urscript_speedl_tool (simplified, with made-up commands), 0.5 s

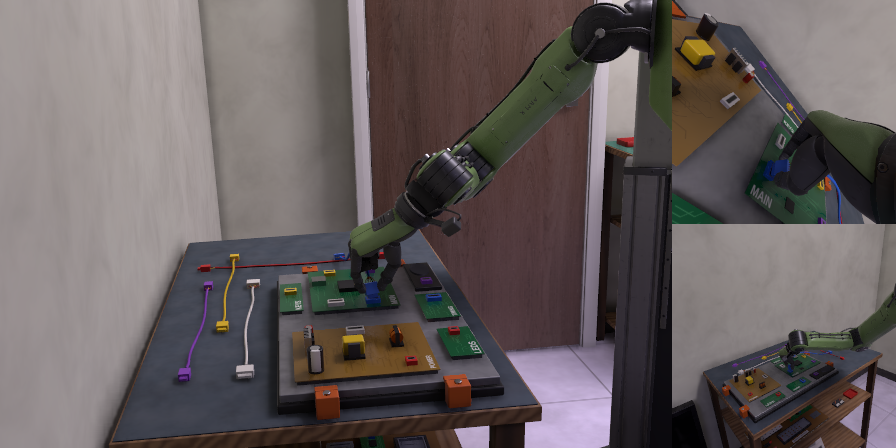R 35 428 1137, -9 95 29, -99 -7 -8, 7, tips 11 30 124, 15 60 126, 7 45 62, -10 43 56. Base. Camera 1271, -1 27 96, 100 5 0

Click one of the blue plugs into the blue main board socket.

speedl(in_tool([0.006, -0.004, 0.001, 0.04, 0.08, 0.17]), a=5)
rq_move(255)
set_thumb([0.005, 0.001, -0.001])
set_index([0.000, 0.000, 0.000])
set_middle([0.000, 0.000, 0.000])
set_ring([0.000, 0.000, 0.000])
set_base([0.000, 0.000, 0.000])
